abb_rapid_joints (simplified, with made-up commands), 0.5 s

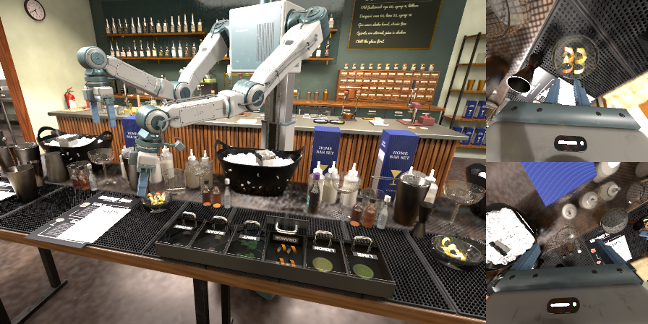R joints 47 0 67 0 -114 0, 725 -241 232, 0 0 -100, 0 100 0, 110. L joints 48 -13 37 -3 -72 -21, 785 59 80, 22 -13 -97, 50 86 0, 27. Torso joints 851. Camera 1121 686 407, -75 -57 -35, -61 79 1
T_ROB_R: MoveAbsJ [47.0,0.0,67.4,-0.1,-114.2,-0.1], v10, fine, tool0;
T_ROB_R: g_MoveTo 110.0;
T_ROB_L: MoveAbsJ [48.3,-12.5,37.1,-3.2,-72.3,-21.2], v10, fine, tool0;
T_ROB_L: g_MoveTo 26.5;
Set_torso [851.2];

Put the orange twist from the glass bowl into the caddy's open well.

T_ROB_L: MoveAbsJ [50.4,-12.0,32.3,-1.0,-70.1,-21.5], v40, fine, tool0;
